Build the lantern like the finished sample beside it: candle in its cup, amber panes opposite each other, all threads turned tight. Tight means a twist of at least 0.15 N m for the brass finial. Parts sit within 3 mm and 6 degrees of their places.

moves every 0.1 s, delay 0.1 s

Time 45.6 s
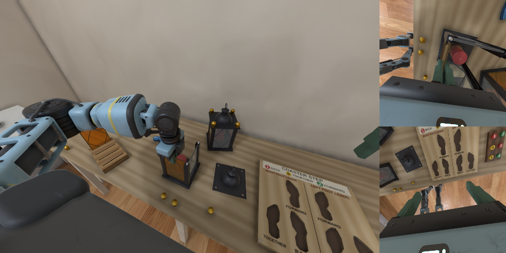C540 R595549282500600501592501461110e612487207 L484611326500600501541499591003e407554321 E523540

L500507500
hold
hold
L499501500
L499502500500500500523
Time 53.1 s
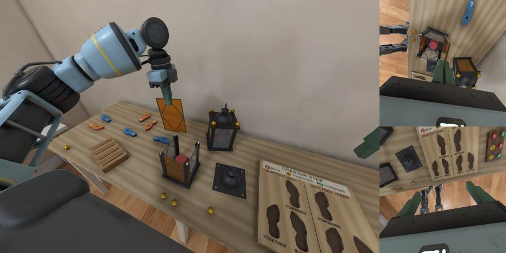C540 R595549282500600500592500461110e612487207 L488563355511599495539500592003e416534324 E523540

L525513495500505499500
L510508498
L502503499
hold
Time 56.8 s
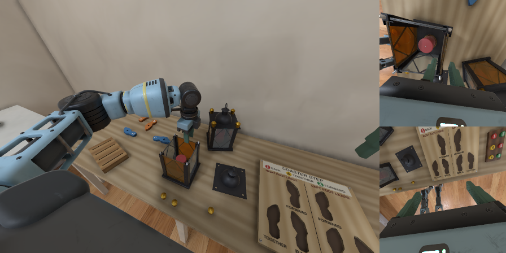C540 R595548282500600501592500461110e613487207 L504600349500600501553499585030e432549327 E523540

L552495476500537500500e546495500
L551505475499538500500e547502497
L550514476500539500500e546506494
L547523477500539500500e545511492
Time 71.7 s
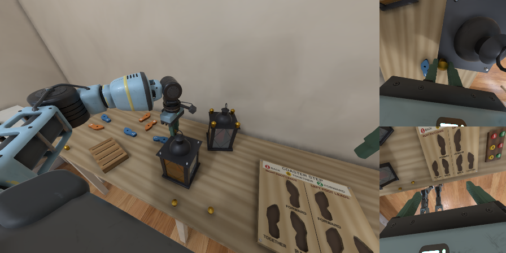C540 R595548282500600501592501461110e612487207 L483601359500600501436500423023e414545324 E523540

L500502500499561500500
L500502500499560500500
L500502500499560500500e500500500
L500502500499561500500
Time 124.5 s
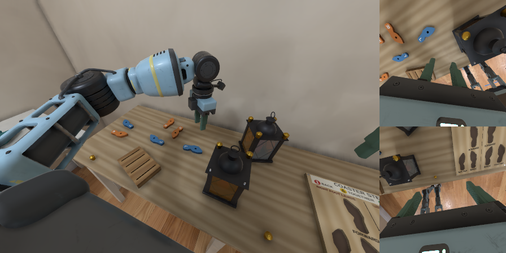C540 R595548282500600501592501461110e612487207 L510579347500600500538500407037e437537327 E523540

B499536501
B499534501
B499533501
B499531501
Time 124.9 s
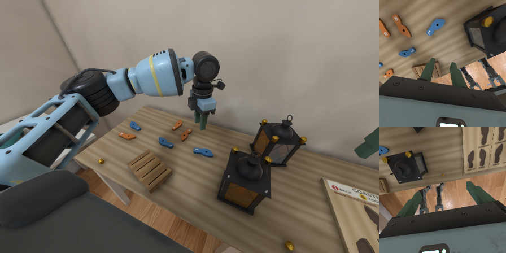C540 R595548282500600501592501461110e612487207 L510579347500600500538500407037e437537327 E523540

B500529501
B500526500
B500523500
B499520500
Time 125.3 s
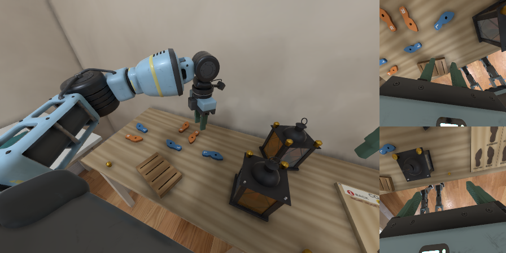C540 R595548282500600500592500461110e613487207 L510579346500600500538500407037e437537327 E523540

B499517500
B500513500
B500509501
B500506501
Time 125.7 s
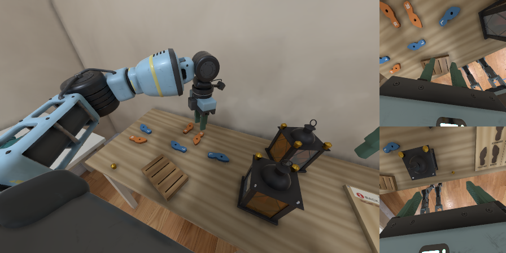C540 R595548282500600501592500461110e613487208 L510579347500600500538500407037e437537327 E523540

hold
hold
hold
hold
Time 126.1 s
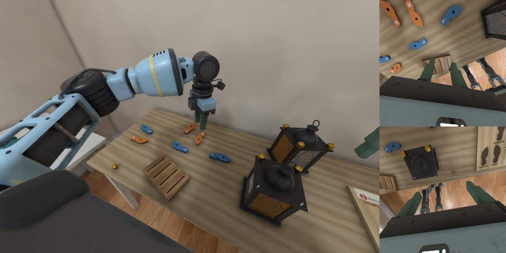C540 R595548282500600501592500461110e613487207 L510579347500600500538500407037e437537327 E523540

hold
hold
L492504499500494500500
L482508499500487500500
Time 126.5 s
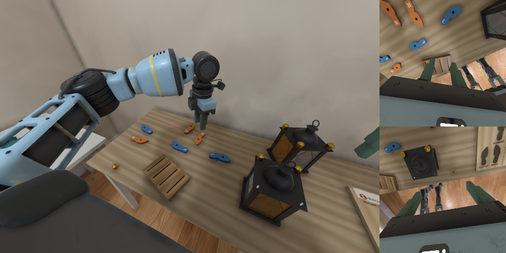C540 R595548282500600501592501461110e612487207 L509580346500600500541500409037e435538327 E523540

L468514499500477500500
L456519498500469500500
L448522497500464500500
L445523497500461500500e447509487
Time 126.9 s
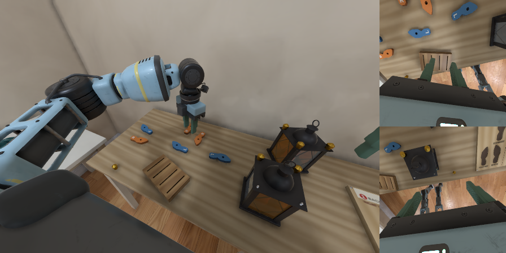C540 R595548282500600501592501461110e612487207 L492587346500600500575500433037e418542325 E523540

L445524497500460500500e448507483
L445524497500459501500
L444524497500459501500
L444523497500460500500
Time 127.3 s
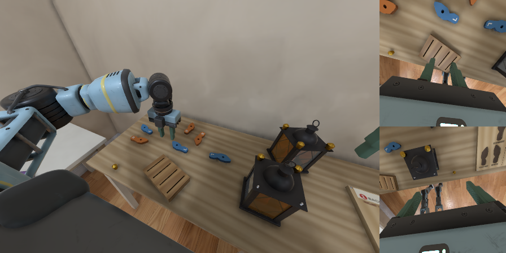C540 R595548282500600501592501461110e612487207 L468598345500600500599500488037e396546316 E523540

L445523497500460500500
L445524497500460501500
L445524497500460501500
L445524497500460500500
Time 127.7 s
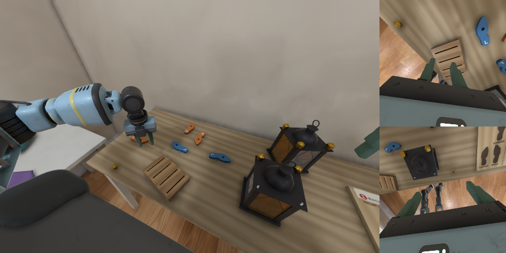C540 R595548282500600501592501461110e612487207 L447607343500600500592500539037e379549303 E523540

L445523497500460500500
L444523497500460501500
L444524497500460501500
L445525497500462501500
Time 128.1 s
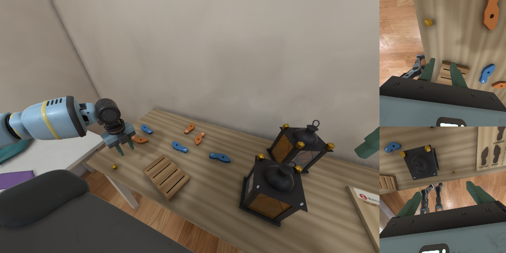C540 R595548282500600501592501461110e612487207 L420618342500600500547500588037e367549288 E523540

L449527497501470500500
L456530497501479500500
L472531498500489501500
L488527499
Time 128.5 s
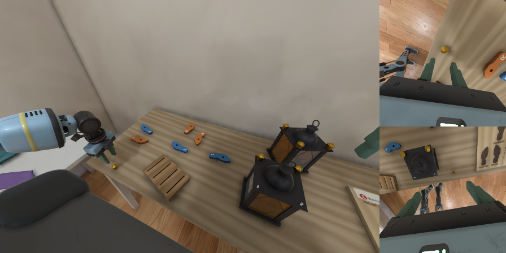C540 R595548282500600501592501461110e613487207 L402631341500600500515500599037e363548281 E523540

L498516500500500500500
L500505500
hold
hold
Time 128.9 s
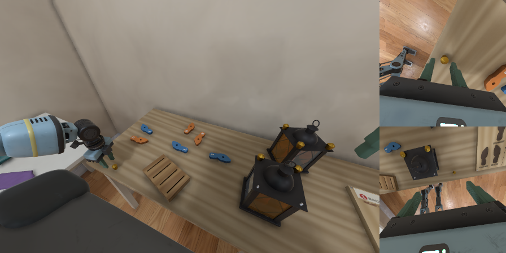C540 R595548282500600501592501461110e612487207 L401635341500600500514500599037e363548282 E523540

L503508503
L506515505
L506519504
L503518502
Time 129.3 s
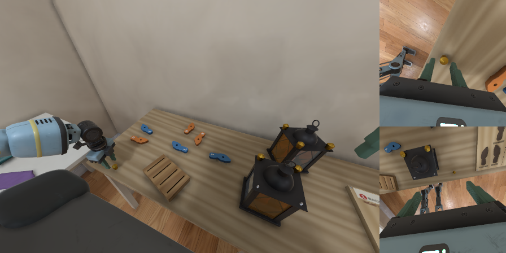C540 R595548282500600501592501461110e612487207 L403640342500600500515500599037e365551285 E523540

L500518500
L500516500
L500510500
hold
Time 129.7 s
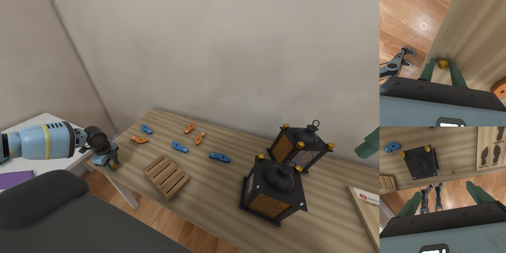C540 R595548282500600501592501461110e612487207 L403647343500600500514500599037e367553287 E523540

hold
hold
L500500500500500500462
hold
hold
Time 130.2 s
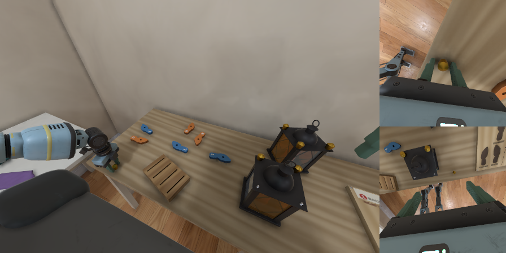C540 R595548282500600501592501461110e612487207 L403647343500600500514500599024e367553287 E523540

hold
L502492500
L505478499
L518471496500494500500
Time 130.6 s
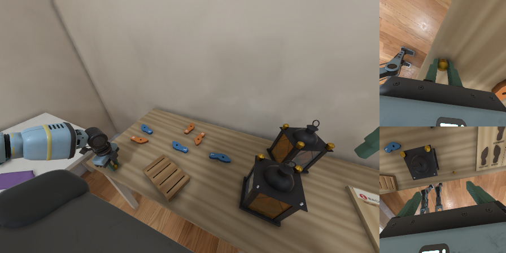C540 R595548282500600500592501461110e612487207 L404643342500600500515500599023e366551286 E523540

L539474490500483500500
L554479486500475500500
L558481484500471500500
L559481484500469500500
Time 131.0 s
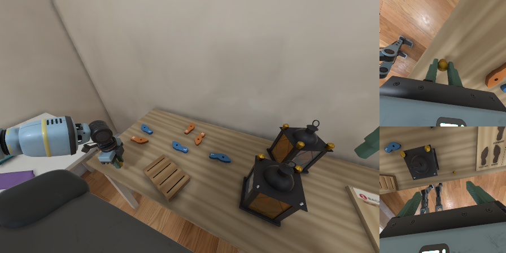C540 R595548282500600500592501461110e612487207 L424633337500600500482500598023e368552290 E523540

L559481484500468500500
L559482484499468500500e525507530
L558482484500469500500
L558481485500469500500
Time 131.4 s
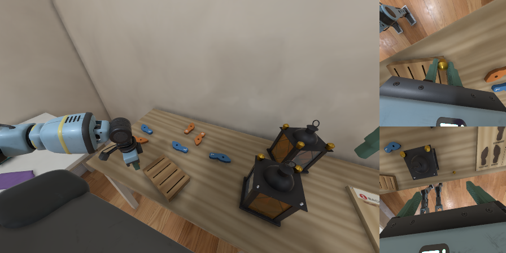C540 R595548282500600500592500461110e612487207 L446625331500600500445500583023e379555302 E523540

L558481484500468500500
L558481484500468500500
L558482484500468500500e548505530
L558482484500469500500e553502528
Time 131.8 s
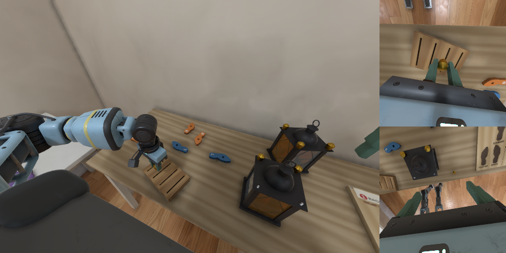C540 R595548282500600500592500461110e612487207 L471617324500600500413500550023e397559316 E523540

L559481484500469500500e556501525
L559482483500468500500e559500521
L558481484500468500500
L558481484500468499500
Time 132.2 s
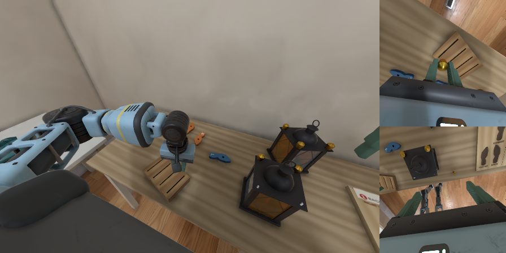C540 R595548282500600500592500461110e612487207 L499608316499600500400499500023e423559325 E523540

L558482484501469499500
L558482484501469500500
L558481484500469500500
L558481484500469500500e559488492
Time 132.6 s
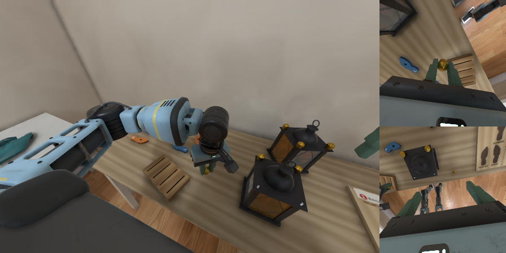C540 R595548282500600500592500461110e612487207 L521601310499600500408499460023e450558325 E523540

L558481484501469499500
L555482485501470499500
L551484486501473500500
L541492489501481500500
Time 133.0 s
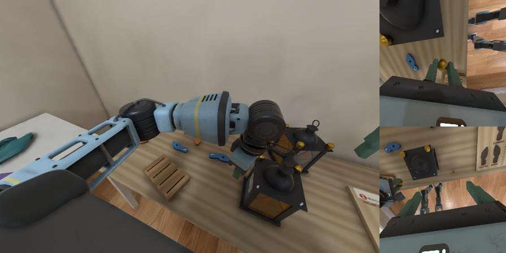C540 R595548282500600500592500461110e612487207 L545594303500600500435500424023e474552319 E523540

L526506493
L513512497500498499500
hold
hold
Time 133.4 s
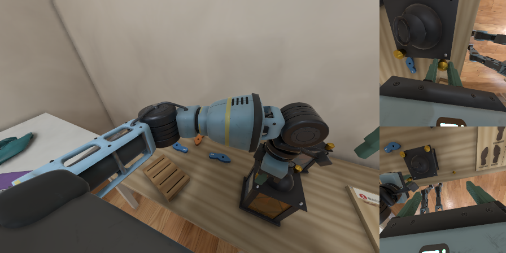C540 R595548282500600500592500461110e612487207 L556595300500600500445500417023e481553315 E523540

hold
L500500500
L501504498
L501509493
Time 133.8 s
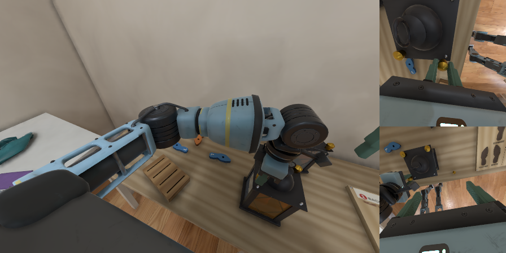C540 R595548282500600501592501461110e612487207 L556596299500600500444500417023e481554315 E523540

L501509491
L501504495
L501502499
L500505500e499499501
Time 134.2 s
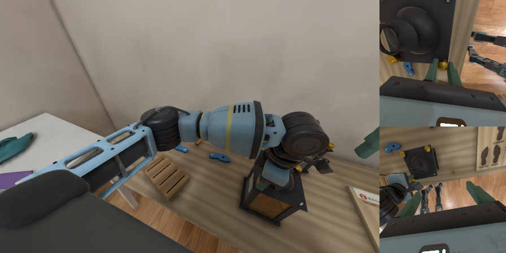C540 R595548282500600501592501461110e612487207 L556598298500600500444500417023e482555314 E523540

L500507500
L500507501
L500505500
L500503500
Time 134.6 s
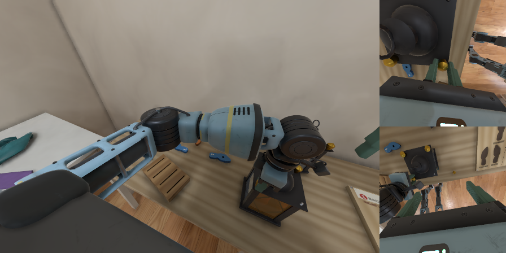C540 R595548282500600501592501461110e612487207 L556601297500600500444500417023e481556314 E523540

hold
hold
L500502500500525500500
L500502500500550500500
L500502500500559500500e499495501
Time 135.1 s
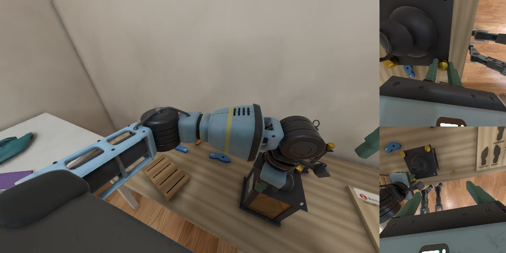C540 R595548282500600501592501461110e612487207 L556601297500600500419500441023e481555314 E523540

L500502500499560500500
L501502500499561500500
L501502500499561500500
L500502500499560500500e500495501
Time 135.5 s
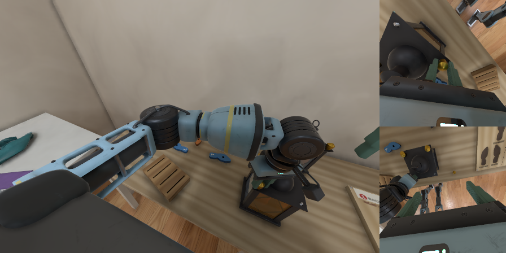C540 R595548282500600501592501461110e613487207 L556601297500600500401500515023e481554315 E523540

L500502500499560500500
L501502500500561500500
L501502500500561500500
L501502500499561500500e500496500
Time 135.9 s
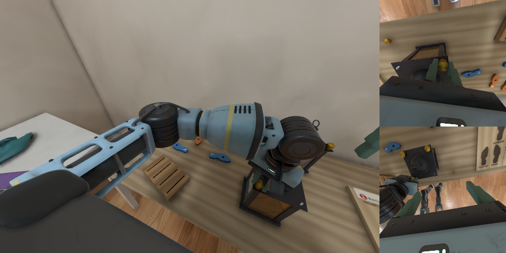C540 R595548282500600501592500461110e613487207 L556601297500600501449500586023e481552315 E523540

L500501500499561500500
L500501500499561500500
L500501500499560500500
L500501500499560500500e501496500
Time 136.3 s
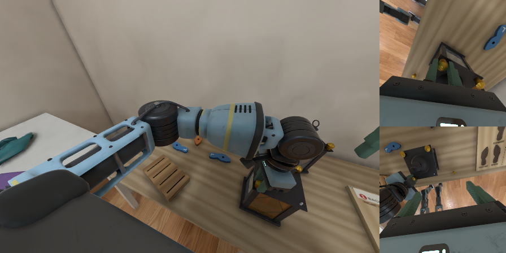C540 R595548282500600501592501461110e612487207 L556601298500600500535500594023e481551315 E523540

L500501500499560500500
L500501500499561501500
L500501500500560501500
L500501500500560500500e500497500
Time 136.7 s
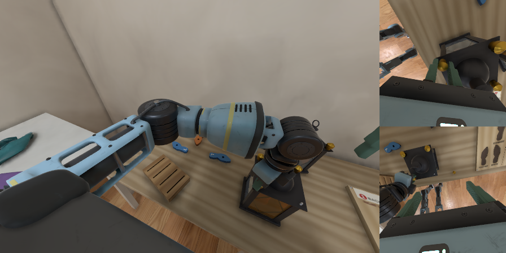C540 R595548282500600501592501461110e612487207 L556601298500600500598500521023e481550315 E523540

L500501500499560500500
L500501500500560501500
L500501500500560500500
L500501500499560500500e499497501
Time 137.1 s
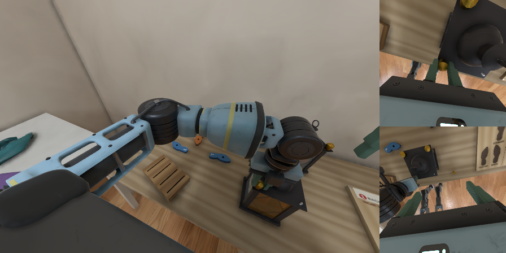C540 R595549282500600501592501461110e612487208 L556602298501600500578500437023e481550315 E523540

L500501500500560501500
L500501500500560500500
L500501501499556500500
L500501501500536500500
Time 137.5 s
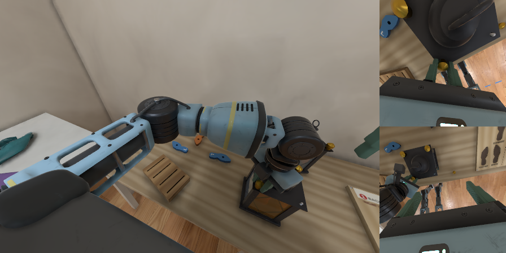C540 R595548282500600501592501461110e612487207 L556601297500600500503500400023e481549315 E523540

L500501501500514500500
hold
hold
L500501501500499500512
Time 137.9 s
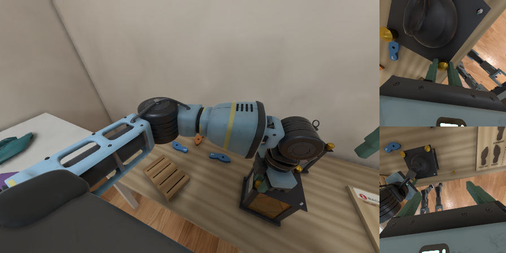C540 R595548282500600501592501461110e612487207 L556601298500600500490500400023e481549315 E523540

hold
hold
hold
L500499499500496500500
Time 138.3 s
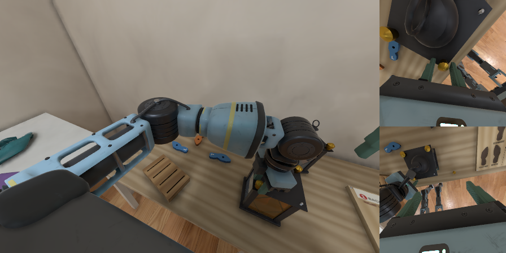C540 R595548282500600501592501461110e612487207 L556602298500600500491500400035e481549315 E523540

L500500499500477500500e500497500
L500500500500455500500
L500500500500445500500
L500500500500443500500e500501500
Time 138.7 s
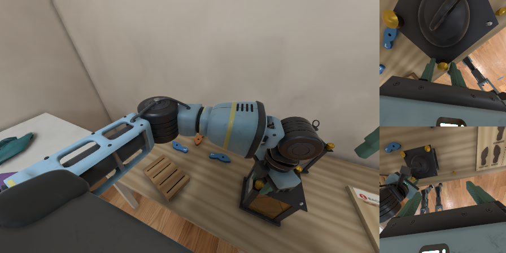C540 R595548282500600501592501461110e612487207 L556601298500600500535500406035e481549315 E523540

L500500500501443500500
L500500500501442500500
L500500499500442500500e500501500
L500500500500443500500
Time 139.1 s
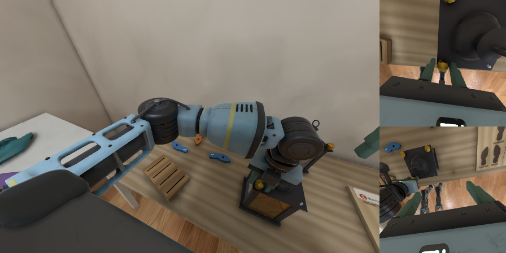C540 R595548282500600501592501461110e612487207 L556602298500600500593500464035e481550315 E523540

L500500500500443500500
L500500500500443500500e500501500
L500500500500443500500
L500500500500442500500
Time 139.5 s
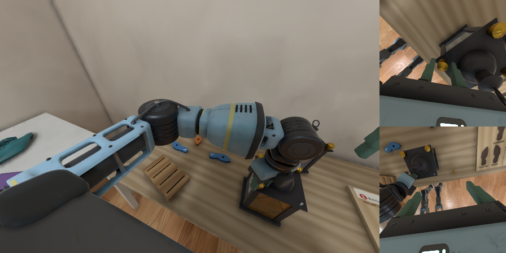C540 R595548282500600501592501461110e612487207 L556601298500600500583500556035e481550315 E523540

L500500500500442500500e501501500
L500500500501443501500
L500500500500443501500
L500500500500443500500
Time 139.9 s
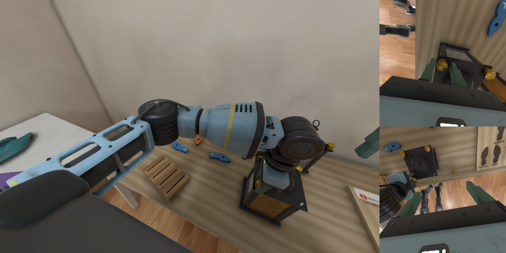C540 R595548282500600501592501461110e612487207 L556601297500600500524500597035e481551315 E523540

L500501500501442500500e499501500
L500500500501442500500
L500499499500443500500
L500501499500442500500
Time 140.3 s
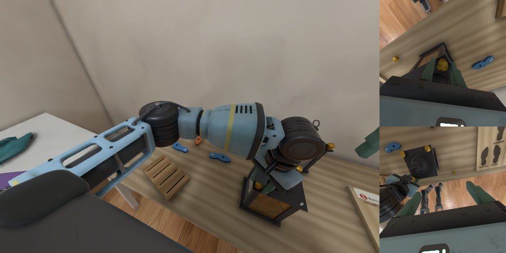C540 R595548282500600501592501461110e612487207 L556601297500600500434500575035e481552315 E523540

L500500500501440500500e499502500
L500500500501439500500
L500500500500440500500
L500501500500440500500e499503500
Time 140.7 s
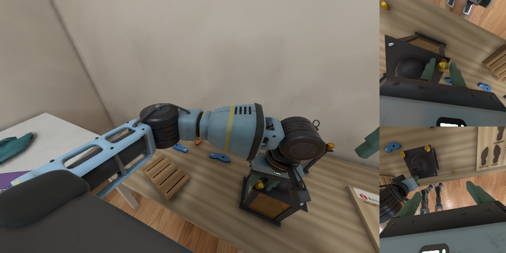C540 R595548282500600501592501461110e612487207 L556601297500600500400500507035e481554315 E523540

L500500500501440500500
L500499500501440500500
L500500500500445500500
L500500500500467500500
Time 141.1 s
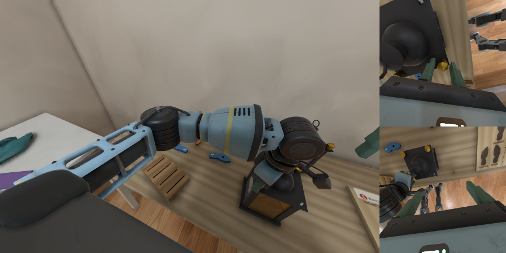C540 R595548282500600501592501461110e612487207 L556601297500600500431500427035e481556314 E523540

L500500500500488500464
L500500500
hold
hold
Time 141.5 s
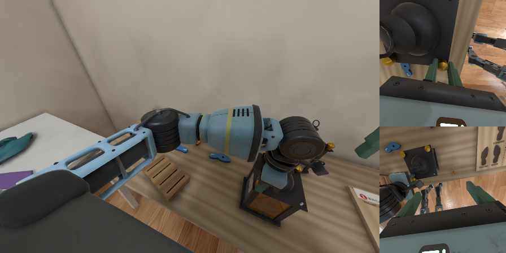C540 R595548282500600501592501461110e612487207 L556601297500600500447500415023e481556314 E523540

L500501500500506500500e499496501
L500501500500528500500
L500501500500549500500
L500501500500559500500
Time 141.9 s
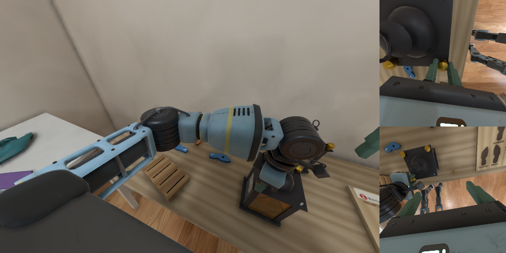C540 R595548282500600501592501461110e612487207 L556601297500600500426500432023e481555314 E523540

L500501500500560500500e499494501
L500501500499560500500
L500501500499560500500
L500501500499560500500
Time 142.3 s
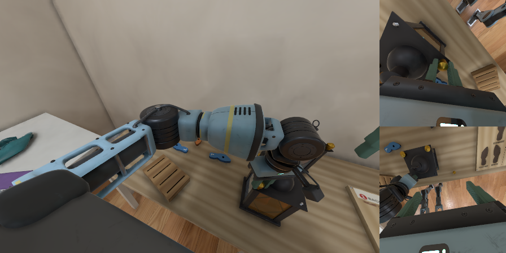C540 R595548282500600501592501461110e612487207 L556601297500600500403500525023e481553315 E523540

L500501500499560500500e500495501
L500501500499560500500
L501501500499559500500
L501501500499558500500
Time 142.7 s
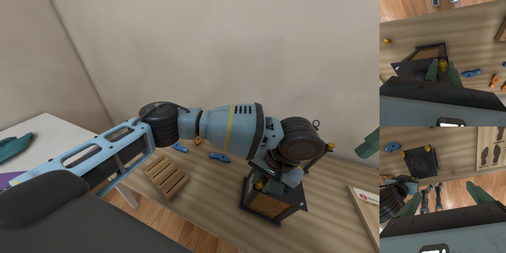C540 R595548282500600501592501461110e612487207 L556601297500600501449500586023e481552315 E523540

L501500500499557500500e500496500
L501500500499557500500
L501500500499557500500
L501500500499558500500
